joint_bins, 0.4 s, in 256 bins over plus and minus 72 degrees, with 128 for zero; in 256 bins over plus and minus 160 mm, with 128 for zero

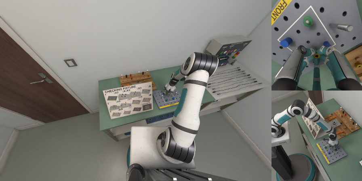R joints 18 46 100 5 32 -35, 582 -156 44, 4 3 -100, 97 23 5, 13, tips 0 -15 145, 14 -5 145, 8 11 145, -8 11 145, -14 -5 145. Torso joints 774. Base. Camera 13 187 861, 59 0 -81, 0 -100 0

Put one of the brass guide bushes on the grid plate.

128 130 127 128 127 128 21 128 127 129 127 129 127 127 128 127 128 128 127 127 129 129 128 128 128 128
